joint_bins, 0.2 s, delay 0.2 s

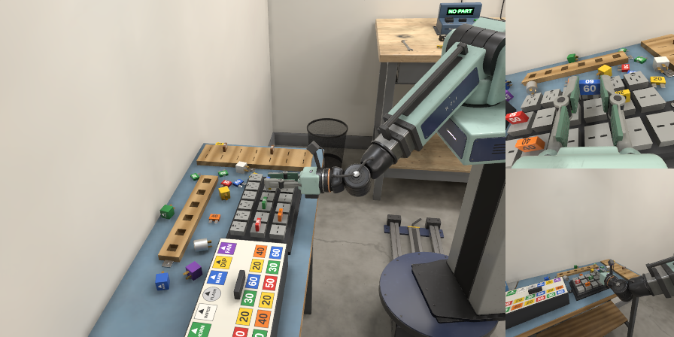R joints -30 60 15 12 -109 -50 -45, 630 147 919, 95 -28 -11, -30 -94 -18, 28. Torso joints 701. Base. Camera 674 1113 1588, 0 -84 -54, -100 3 -6

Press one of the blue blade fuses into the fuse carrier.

128 127 128 128 126 128 127 0 128 128 128 128
